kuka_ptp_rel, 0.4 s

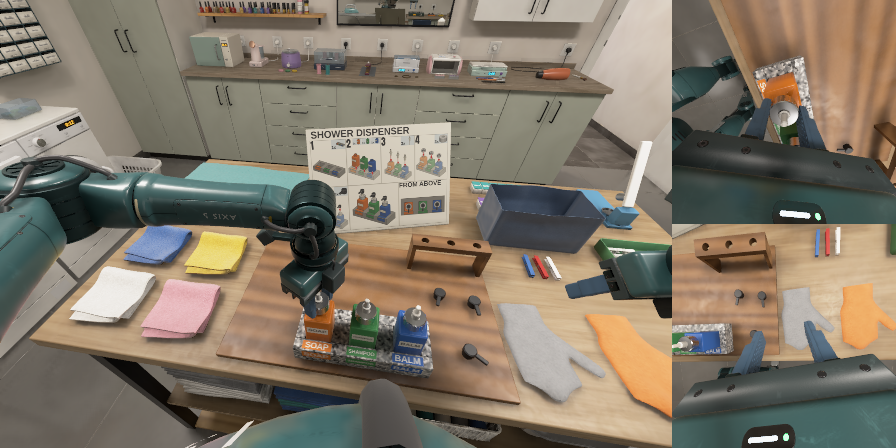R joints 76 87 -74 131 -105 72 37, 404 -330 241, 43 6 -90, 16 -99 2, 55. L joints 83 32 -94 112 -99 85 142, 386 83 146, 0 0 -100, 88 -48 0, 36. Torso joints 485. Base. Camera 112 12 580, 74 11 -66, 14 -99 0

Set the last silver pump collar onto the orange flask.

R: PTP_REL {A1 -0.02, A2 -0.10, A3 -0.03, A4 -0.11, A5 -0.02, A6 0.00, A7 -0.02}
L: PTP_REL {A1 0.68, A2 -0.28, A3 -1.38, A4 -0.12, A5 0.27, A6 -0.93, A7 -37.20}
L: GRIP(0.0)
